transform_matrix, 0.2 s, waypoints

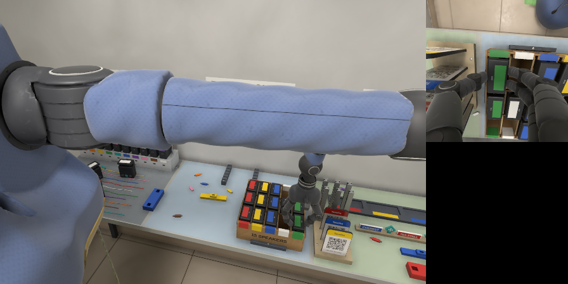R 390 -790 111, -1 0 -100, 23 97 0, 37, tips 0 -30 176, 15 30 178, -15 30 178. Base. Camera -378 -494 923, 86 4 -51, 4 -100 -1
matrix: -0.973 0.231 -0.005 0.390 0.231 0.973 -0.003 -0.790 0.005 -0.004 -1.000 0.111; gripper: 0.037; thumb: 0.000 -0.030 0.176; index: 0.015 0.030 0.178; middle: -0.015 0.030 0.178
base: 0.000 0.000 0.000

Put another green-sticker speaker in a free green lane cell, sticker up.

gripper: 0.022; thumb: 0.000 -0.022 0.174; index: 0.015 0.023 0.177; middle: -0.015 0.023 0.177
